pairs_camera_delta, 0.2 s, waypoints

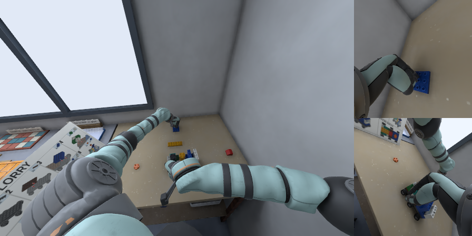R -18 237 477, 5 78 63, -49 -53 70, 0, tips 13 31 105, 14 47 106, 5 36 62. L -3 69 880, 5 78 63, -67 49 -55, 0, tips 18 -37 68, 15 -40 104, 5 -37 62. Base. Head 40 35. Camera 622, -5 -78 -63

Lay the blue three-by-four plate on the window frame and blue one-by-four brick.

R: position x=+0 y=+0 z=+0 thumb thumb_x=+0 thumb_y=-1 thumb_z=+0 middle middle_x=+0 middle_y=+0 middle_z=+0 | L: position x=+0 y=+18 z=-19 rotation rx=-0.3 ry=+0.1 rz=+0.0 thumb thumb_x=+0 thumb_y=-1 thumb_z=+0 index index_x=-1 index_y=-5 index_z=+2 middle middle_x=+0 middle_y=+0 middle_z=+0 | base forward=+0 left=+0 turn_left=+0.0
